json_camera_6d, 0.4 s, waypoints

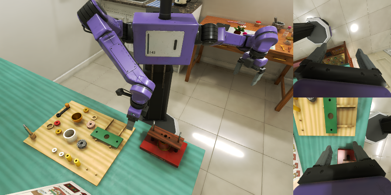R -63 106 751, -23 67 71, 27 -66 70, 66. L 500 -104 849, -2 72 69, 50 61 -62, 94. Base. Camera 1553, 2 -72 -69
{"right": {"position": [-0.063, 0.106, 0.751], "rotation": [-0.934, -0.356, 0.028, 0.271, -0.656, 0.705], "gripper": 0.066}, "left": {"position": [0.500, -0.104, 0.849], "rotation": [0.867, -0.328, 0.374, 0.497, 0.607, -0.620], "gripper": 0.094}, "base": [0.000, 0.000, 0.000]}

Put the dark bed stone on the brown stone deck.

{"right": {"position": [-0.234, 0.154, 0.757], "rotation": [-0.883, -0.361, -0.300, 0.036, -0.689, 0.723], "gripper": 0.066}, "left": {"position": [0.500, -0.104, 0.849], "rotation": [0.867, -0.329, 0.373, 0.497, 0.607, -0.620], "gripper": 0.094}, "base": [0.000, 0.000, 0.000]}
